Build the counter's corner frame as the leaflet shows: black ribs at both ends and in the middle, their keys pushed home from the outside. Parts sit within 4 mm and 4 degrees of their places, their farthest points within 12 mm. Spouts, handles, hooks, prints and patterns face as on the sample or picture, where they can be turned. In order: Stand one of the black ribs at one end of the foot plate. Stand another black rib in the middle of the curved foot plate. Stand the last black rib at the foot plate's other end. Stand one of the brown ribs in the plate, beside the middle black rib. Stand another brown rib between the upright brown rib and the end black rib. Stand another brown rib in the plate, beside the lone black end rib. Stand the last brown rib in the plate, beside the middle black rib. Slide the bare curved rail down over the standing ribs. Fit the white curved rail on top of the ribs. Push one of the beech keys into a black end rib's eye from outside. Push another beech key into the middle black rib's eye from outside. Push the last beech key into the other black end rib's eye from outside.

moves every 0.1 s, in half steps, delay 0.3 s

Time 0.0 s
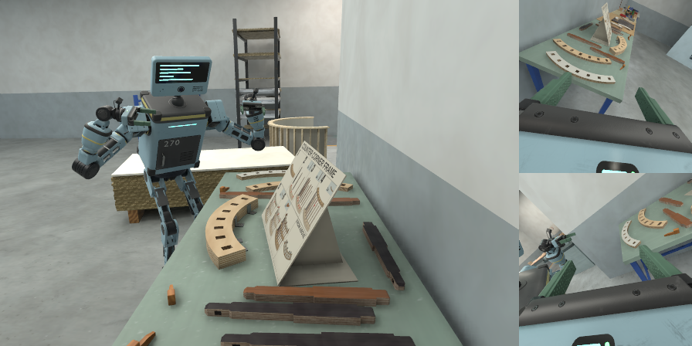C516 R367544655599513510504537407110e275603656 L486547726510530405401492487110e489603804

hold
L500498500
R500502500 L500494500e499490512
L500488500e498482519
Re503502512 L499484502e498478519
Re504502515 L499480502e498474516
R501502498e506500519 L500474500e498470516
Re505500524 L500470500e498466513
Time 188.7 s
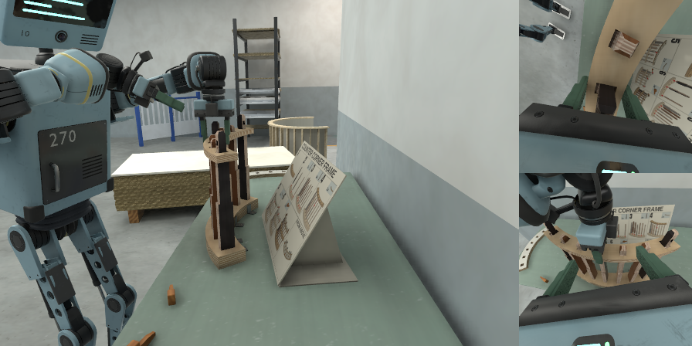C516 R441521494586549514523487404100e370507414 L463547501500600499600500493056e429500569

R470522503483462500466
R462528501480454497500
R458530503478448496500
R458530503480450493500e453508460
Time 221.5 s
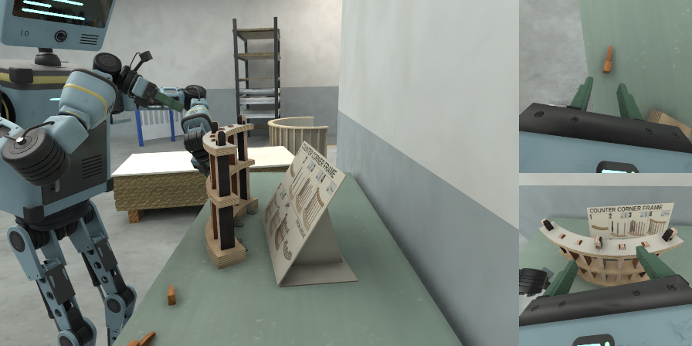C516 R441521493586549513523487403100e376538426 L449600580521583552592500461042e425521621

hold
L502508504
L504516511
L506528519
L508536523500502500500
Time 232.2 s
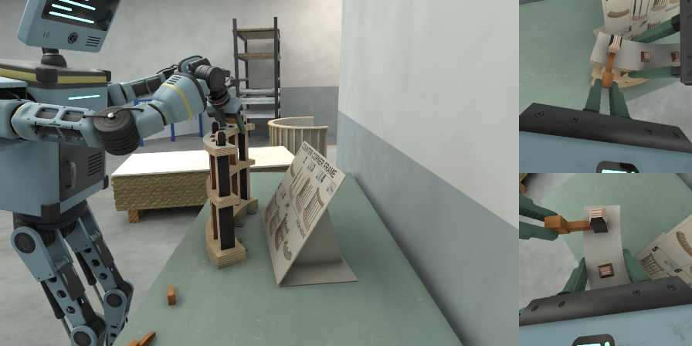C516 R474545536527582551589499455056e406531462 L467536556547582467443500418015e402499639

L523500482
L523500482
L522500484
L517500488
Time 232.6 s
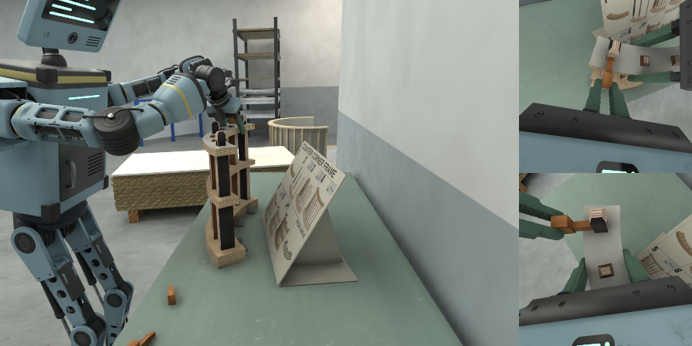C516 R474545536527582551589499455056e406531462 L470536554547582467442500418015e403499637

hold
hold
R490500510 L505500496498500499500
R492500507502494501500 L500500500500500500500
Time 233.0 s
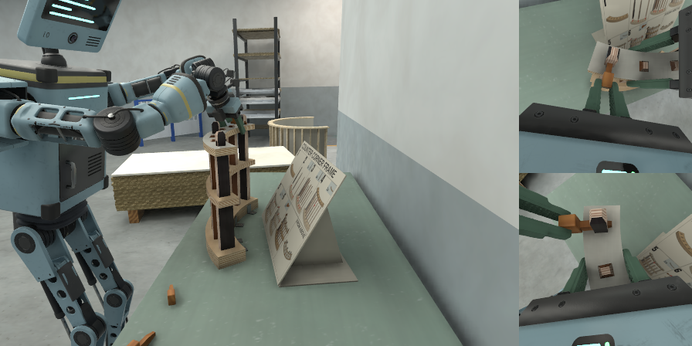C516 R474545536527582551589499455056e406531462 L471536553547582467443500418015e404499635

R495500506
R498500503502498501500 L503500500500500500510
L503500500500500500508
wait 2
L499502502
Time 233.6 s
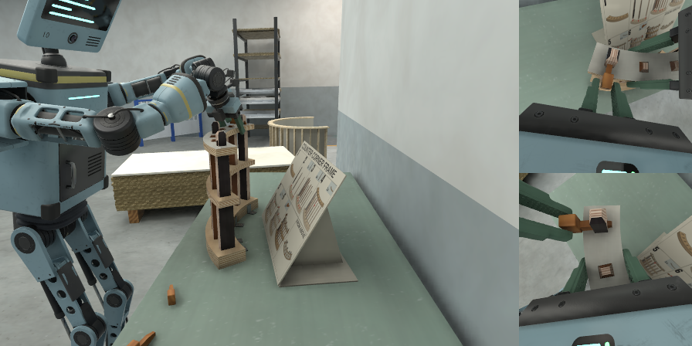C516 R473545537526582551590500456056e406531462 L471536553547582467443500418025e404499635

L491506506
L483512512
L481514516
L483514512
L490508507
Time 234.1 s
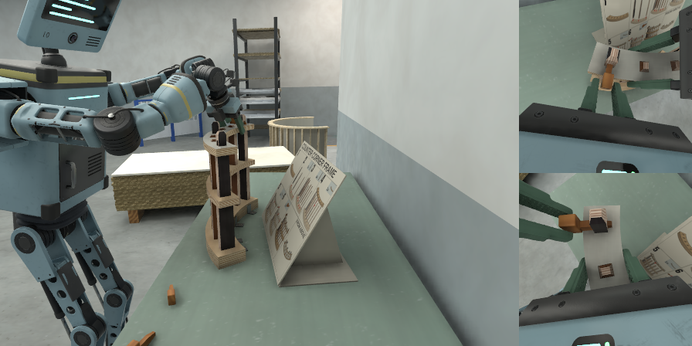C516 R473545537526582551590500456056e406531462 L471536553547582467443500418023e404499636

R502500501
hold
L500500500499500502477
R500500500500498500500
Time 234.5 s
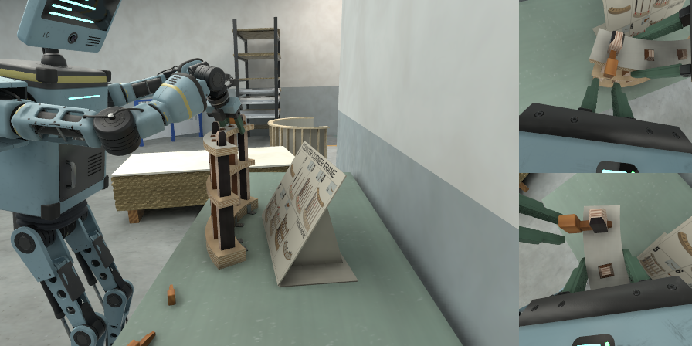C516 R473545537526582551590500456056e406531462 L467539556547582467443500418023e402501639

hold
hold
hold
L505502496
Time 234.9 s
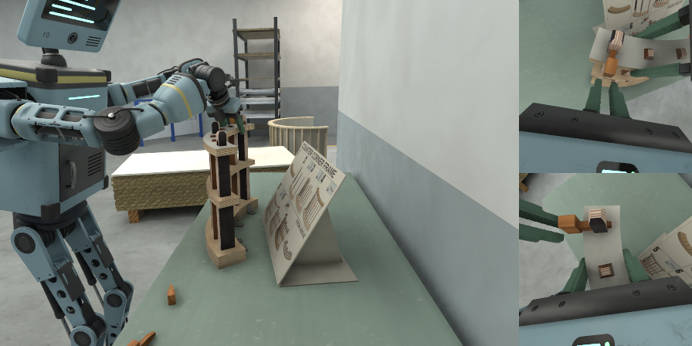C516 R473545537526582551590500456056e406531462 L467539556546582467443499418000e402501640

L510502493
R499500502 L514502491
R495500504500496500500 L517500488
R491500508500494500500 L518498486
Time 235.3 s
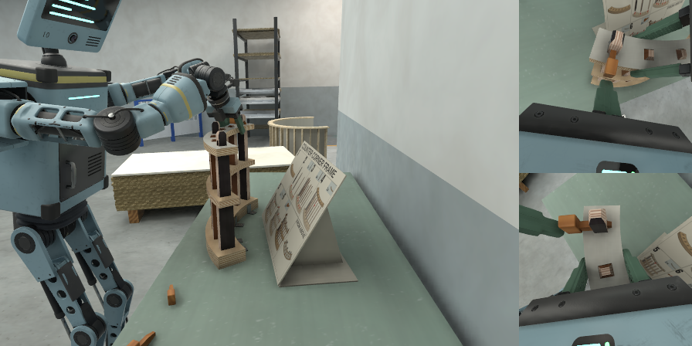C516 R473545537526582551590500456056e406531462 L468539556546582467443499418000e403501639

R488500509500492500500 L519496484
R484502511500490500500 L522494481
R482502514500488500500 L522492481
L522488481
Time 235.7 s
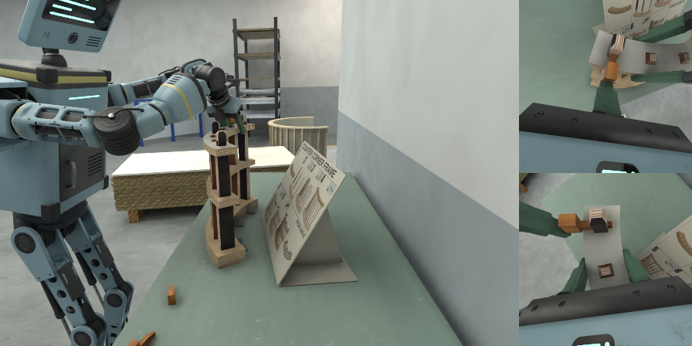C516 R474545536526582551589500455056e406531462 L470540554545583468443499418000e404501636

L520486483
L520486483496500492500
hold
R482502514502488501500 L512484487
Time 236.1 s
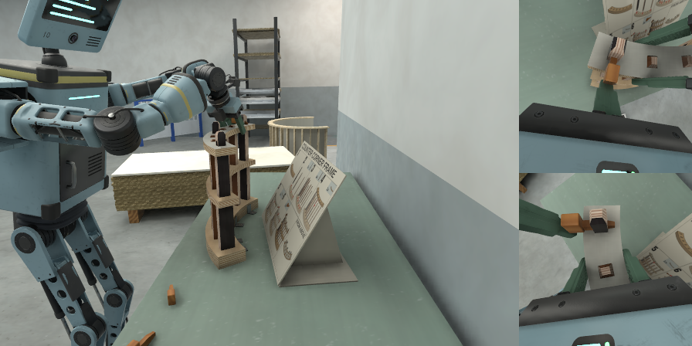C516 R474545536527582551589499454056e406531462 L472541553544584468443499418000e406501634

R486502512502490501500 L506484492
R490502510502494501500 L501484496
R492502507 L497484498
R495502506502496501500 L497484498
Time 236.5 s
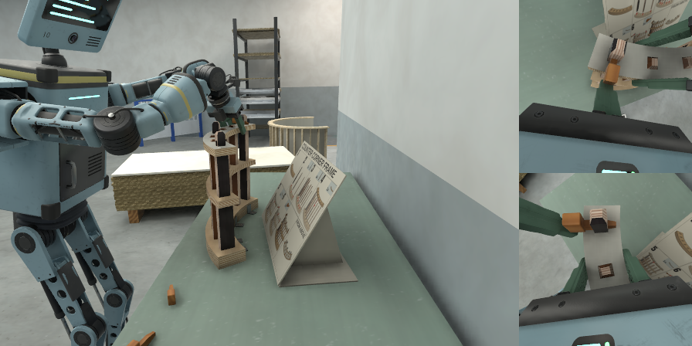C516 R474545536527582551589499454056e406531462 L472541553544584468443500418000e406501634

hold
L502488497
hold
L501490498
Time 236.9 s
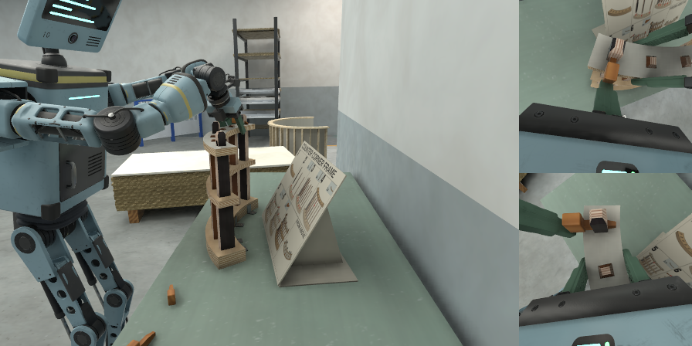C516 R474545536526582551589500455056e406530462 L471540553546583468443500418000e405501635

L496492502e494492505
L491494506
L496496502
L504502498
R496502502 L512500491
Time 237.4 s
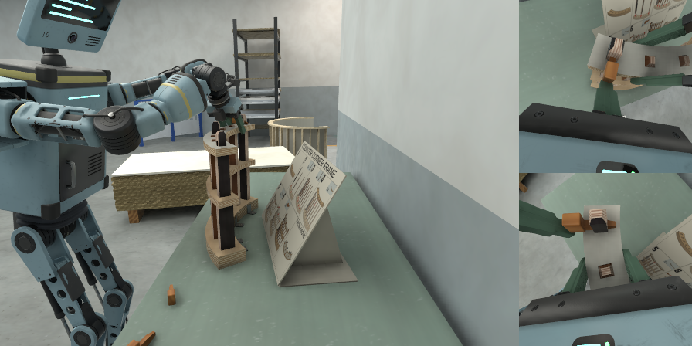C516 R474545536526582551589500455056e406530462 L470540554546582467443500418000e404501636

R494502505500496500500 L517498488
R490502507500494500500 L518496486
R486502512500490500500 L519494484
R482502514 L519492484
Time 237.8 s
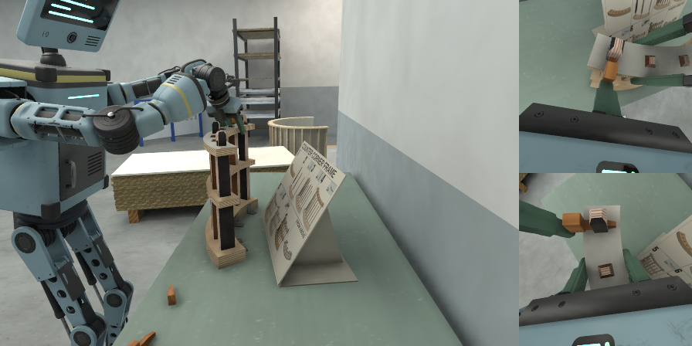C516 R474545536526582551589500455056e406530462 L471540553546583467443500418000e404501636

R478502516500486500500 L519490484
R476502519 L519488484
R476502519502484501500
R481502516500488503500 L508484493
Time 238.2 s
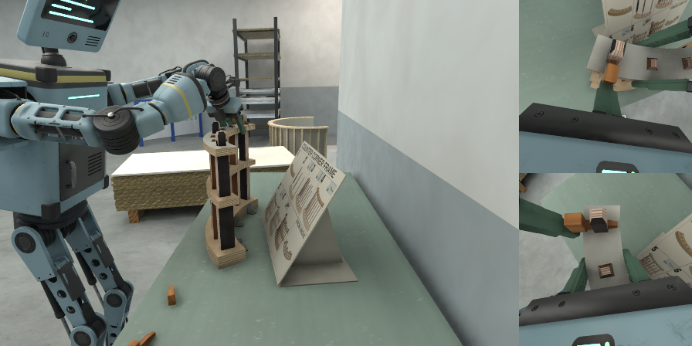C516 R474545536527582551589499455056e406530462 L473542552545584468443499418000e406501633

R486502512500492503500 L498482499
R494502508500496503500 L495482504
R499502504502498501500 L491484506
R499502502500500500500 L492488504
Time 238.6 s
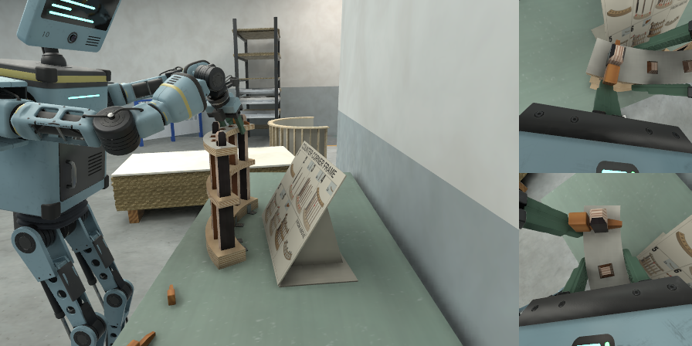C516 R473545536526582551590499456056e406530462 L473542552545583468443500418000e406501634

hold
R500502500
hold
hold
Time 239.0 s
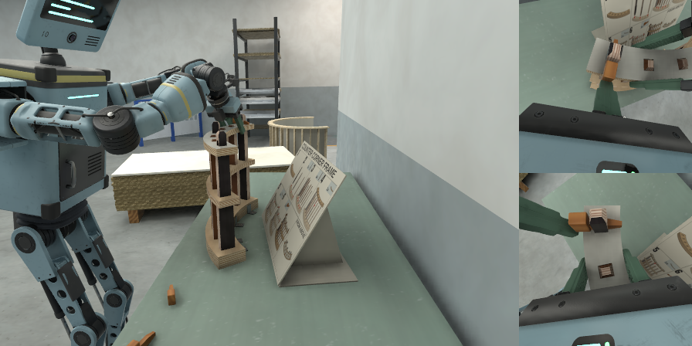C516 R473545537526582551590499456056e406530462 L471540553547582467443500418000e404501635

L499494502
L498490503
L505492496
L513496490
R498502503500498500500 L517498488
R492502507500494500500 L518496486
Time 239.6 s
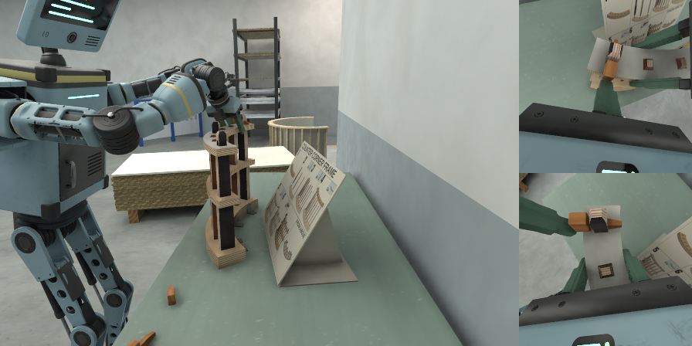C516 R474545537526582551590499456056e406530462 L471539553546582467443500418000e404501635

R487502510500492500500 L516494485
R483502512500490500500 L518492483
R479502514500488500500 L518490486
R477502518500486503500 L514488488
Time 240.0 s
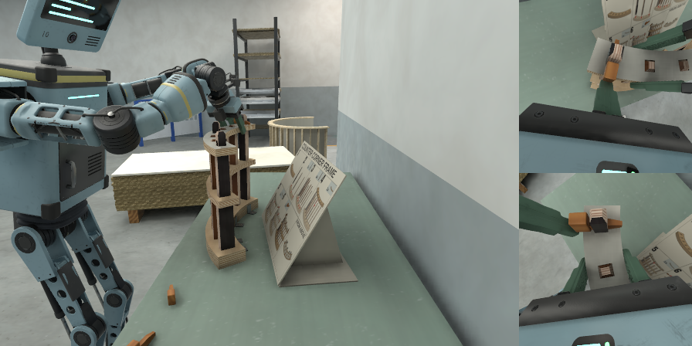C516 R474545536526582551589499455056e406530462 L473540552545583468443500418000e406501633

R476502519500484503500 L508486493
R476502519 L498486499
R481502516500488503500 L493484502
R490502510500492503500 L491484506
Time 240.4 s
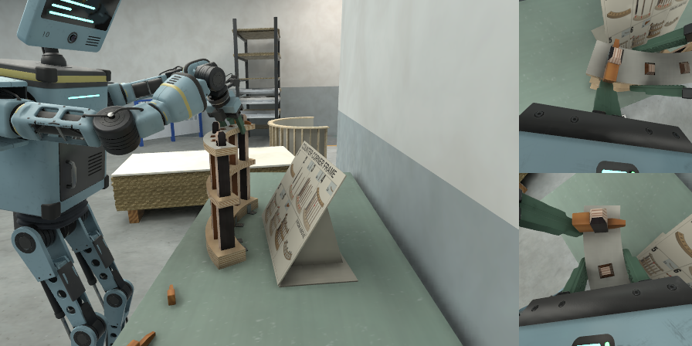C516 R474545536526582551589499455056e406530462 L473540552544584468443500418000e406501632

R498504503500498503500 L495486504
R503502500500502503500
R504504498
hold
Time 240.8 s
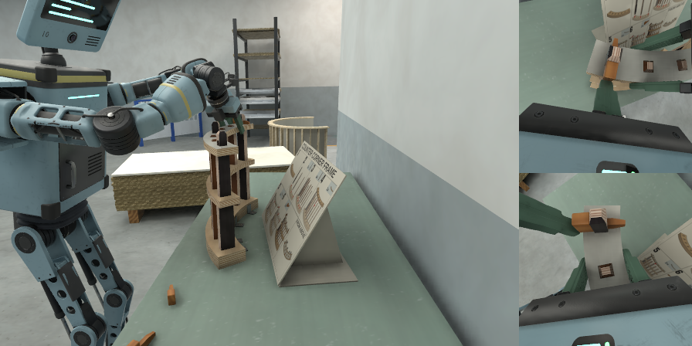C516 R473545537526582552590499457056e406530462 L471539553546583468443500418000e405501635

hold
hold
R501502498499500502524 L500498500500500500536
Re502508504 L500498500
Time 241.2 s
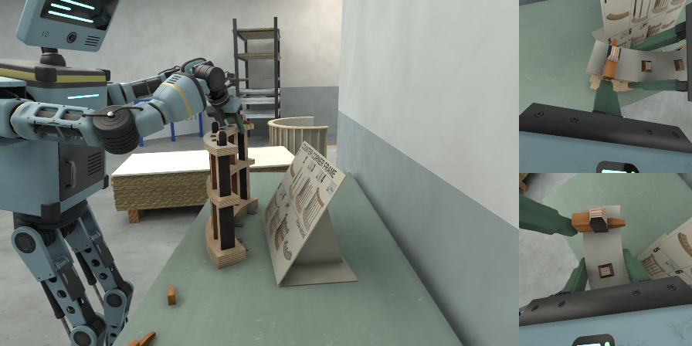C516 R473545537526582552590499456056e406530462 L471538553547582467443500418000e404501635

Le499494502
R500500500
hold
hold
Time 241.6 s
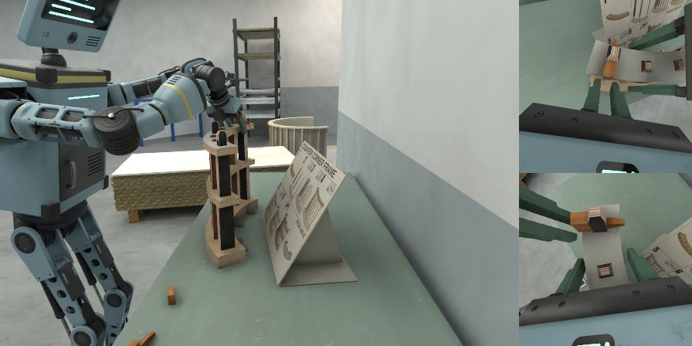C516 R473546537525582551590500456080e406531463 L471539553546582467443499418032e405501635

R500500500
R499490494 L502494501
R494480488 L499484502
R485466476 L496472502
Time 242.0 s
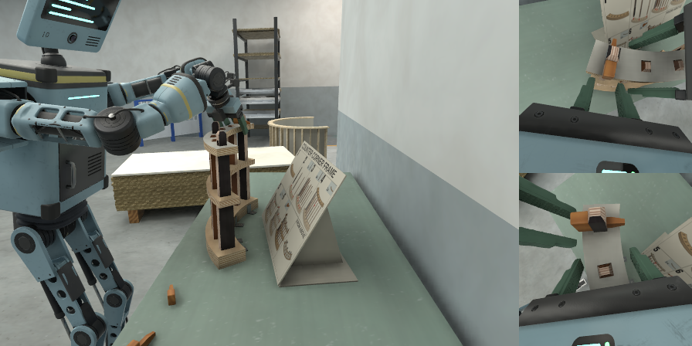C516 R473545537525582551590500456080e406531463 L471538553547582467443500418036e404500635

R477454468501496498500 L496464502
R460448463500490497500 L496458502
R446450459496482495500 L498462503
R431452458493474492500 L498470503
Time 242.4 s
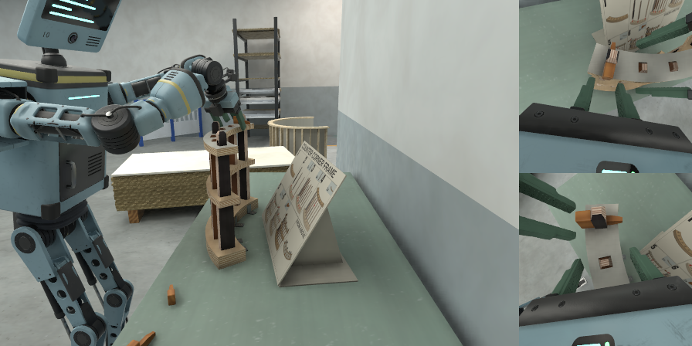C516 R470538532525582552590499457080e406529458 L471533553547582467443500418036e404498635

R420460457492470491462 L497480500
R419476454492470491500 L500490500
R424494448490470490500 L500498500
R436518439486476489500
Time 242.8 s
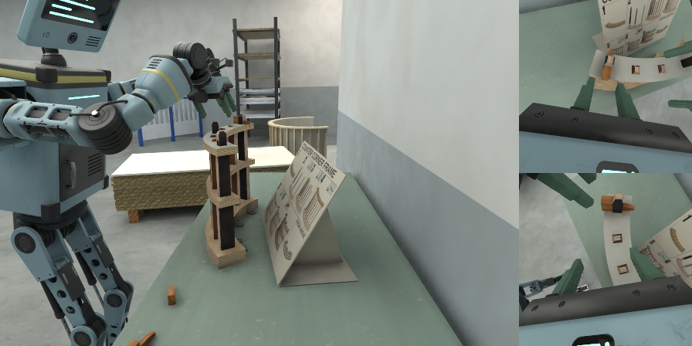C516 R456528523521583552596492474076e404527447 L470526554547582467443500418036e403495635

R445540434482482491500
R451558428479484492500e460514427
R456564425479486492500e455512424
R458566423479486492500e450518430
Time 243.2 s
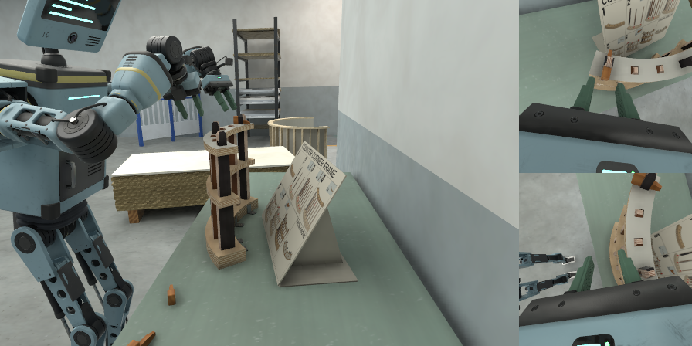C516 R441531510519586547598483492042e398531433 L470526554547582467443500418036e403495635

R459568424478486493500
R459564424478486493500
R458568423478488493500
R458568423478488493500
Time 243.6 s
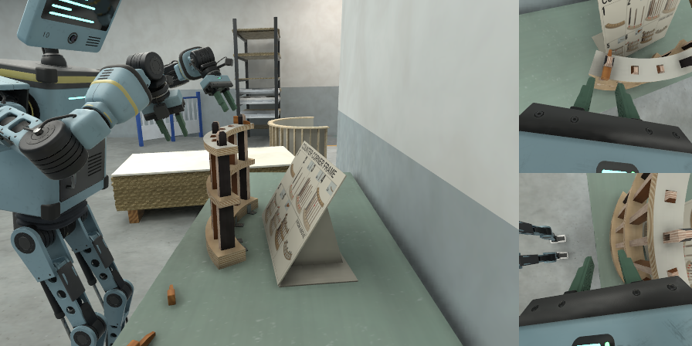C516 R433543495521591536597476504042e390534421 L470526554547582467443500418036e403495635

R460566423478486496500
R473562422478488499500
R487558420482492501500
R506554419488494503500
